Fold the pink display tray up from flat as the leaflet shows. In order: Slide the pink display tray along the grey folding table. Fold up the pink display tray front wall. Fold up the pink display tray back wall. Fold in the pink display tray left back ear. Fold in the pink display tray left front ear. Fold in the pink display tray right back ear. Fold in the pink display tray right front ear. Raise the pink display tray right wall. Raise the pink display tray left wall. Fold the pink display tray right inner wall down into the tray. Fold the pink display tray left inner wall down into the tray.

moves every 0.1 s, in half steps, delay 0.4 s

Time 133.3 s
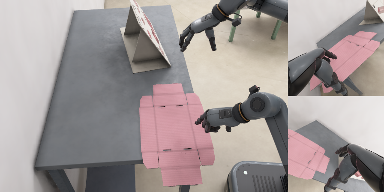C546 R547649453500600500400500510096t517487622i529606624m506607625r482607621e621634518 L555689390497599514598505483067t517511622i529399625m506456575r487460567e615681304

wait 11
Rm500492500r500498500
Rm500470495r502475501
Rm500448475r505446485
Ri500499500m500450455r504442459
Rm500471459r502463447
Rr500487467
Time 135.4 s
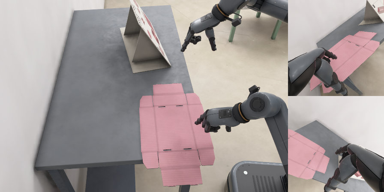C546 R547649453500600500401500510071t517487622i529605624m506546583r487541582e621634519 L555689390497599514598505483067t517511622i529399625m506456575r487460567e615681304

R502504489493500497500
R504508481489500494500e498502498
R509514472482500491500e497502496
R511516461475500489500e498508498
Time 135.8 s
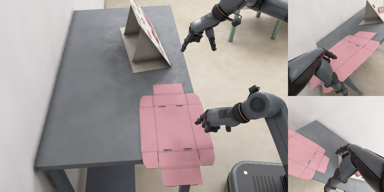C546 R547649453500600500401500510070t517487622i529605624m506544575r487540568e621634519 L555689390497599514598505483067t517511622i529399625m506456575r487460567e615681304

R513518453468500484500e495514495
R518516445463502479500e495514495
R520514439456504474500e497516496
R523508432451506471500e495520493
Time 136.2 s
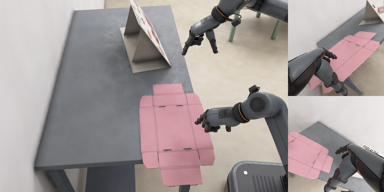C546 R549650449505600491401506510071t517487622i529605624m506544575r487540567e620635518 L555689390497599514598505483067t517511622i529399625m506456575r487460567e615681304

R522502428446510464500e495524493
R520494427441514459500e494524491
R518484429439518451500e496526493
R511472433436522443500e494528489
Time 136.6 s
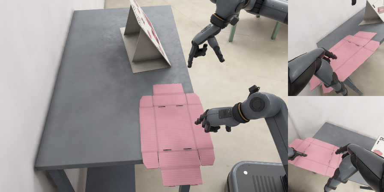C546 R553654436519591465403523507071t517487622i529605624m506544575r487540567e619638517 L555690390497599514598505483067t517511622i529399625m506456575r487460567e615681304

R500464439435526438500e496530489
R486458450435528429500e495532487
R470456463433532422500e497534486
R451460477434534413500e499536486
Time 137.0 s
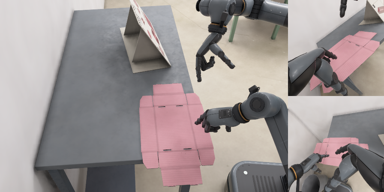C546 R558651419538559429416554500071t517487622i529605624m506544575r487540567e618643515 L555689390497599514598505483067t517511622i529399625m506456575r487460567e615681304

R431470491434536405500e499536484
R412488507435538399500e501538484
R398510520438536392500e501536484
R388536531438536386500e500538480
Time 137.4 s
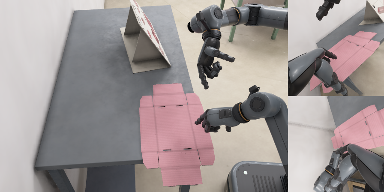C546 R556640407534496406453586479071t517487622i529605624m506544575r487540567e616650512 L555689390497599514598505483067t517511622i529399625m506456575r487460567e615681304

R384560533438536384500e502542477
R390568522433532379500e498544470
R403556495426528372500e489544457
R429526461424518374500
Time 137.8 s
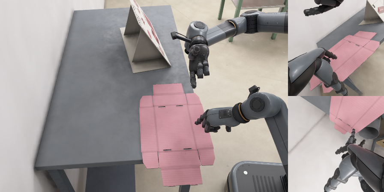C546 R535635408483444419511580442071t517487622i529605624m506544575r487540567e616657509 L555690390497599514598505483067t517511622i529399625m506456575r487460567e615681304

R461498436425508382500
R484482430427502388500
R502484438435496397500
R514494448447492407500e491520463
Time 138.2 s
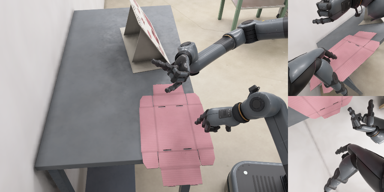C546 R509647413418461457541512410071t517487622i529605624m506544575r487540567e614666501 L555689390497599514598505483067t517511622i529399625m506456575r487460567e615681304

R522508455463488418500e490512471
R529528460483484426500e486498482
R527550470505484434500e480482494
R522568487523484442500e476468503
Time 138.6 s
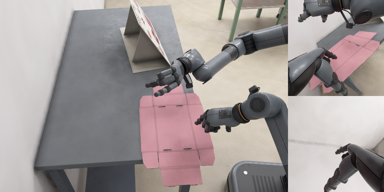C546 R503648399409520463517437424071t517487622i529605624m506544575r487540567e609672490 L555689390497599514598505483067t517511622i529399625m506456575r487460567e615681304

R518576509535484452500e473458509
R516574527541484461500e474454513
R518564541542484467500e476452513
R522550547539484470500
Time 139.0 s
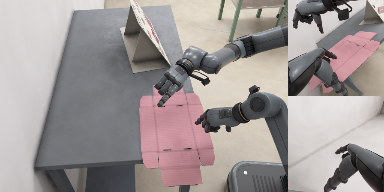C546 R509656390438561450482427434071t517487622i529605624m506544575r487540567e606672486 L555689390497599514598505483067t517511622i529399625m506456575r487460567e615681304

R524538548535484473500
R526526548532484475500
R523518544526484476500
R522512540520486480500e487466507
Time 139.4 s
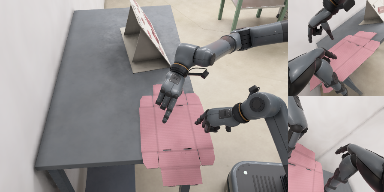C546 R514674395467588467473458414071t517487622i529605624m506544575r487540567e601662488 L555689390497599514598505483067t517511622i529399625m506456575r487460567e615681304

R521504535517488484500e491468508
R518500529514492487500e493476505
R515500522510494490500e494484501
R509500516507494493500e496488501
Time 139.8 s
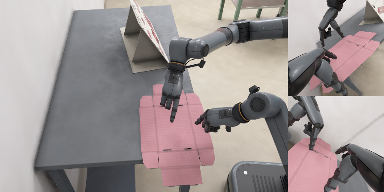C546 R520681406487598486479484404071t517487622i529605624m506544575r487540567e598655490 L555689390497599514598505483067t517511622i529399625m506456575r487460567e615681304

R504498509503496495500
hold
hold
hold
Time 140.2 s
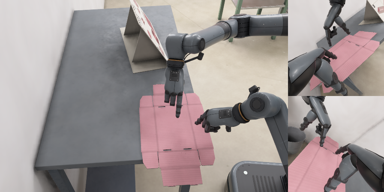C546 R525682413498600497485496401071t517487622i529605624m506544575r487540567e597650492 L555690390497599514598505483067t517511622i529399625m506456575r487460567e615681304

R502538498t500502501i500498501 L516532499500500502500t500490501i500504500
R502578498502500500500 L528560496501500504500t500486500i499510500
R502596500 L522546498t500486496i499509499
R500584500 Lt500488490
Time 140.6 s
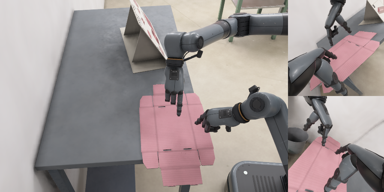C546 R525682414500600498486498401071t517487622i529605624m506544575r487540567e597648492 L555689390497599514598505483067t517511622i529399625m506456575r487460567e615681304

R500552500 L500504500t500488485i500506492
Lt500496493i499511485
R502500500 Lt500496494i499510486
L502498500t500497499i500500501m500500499
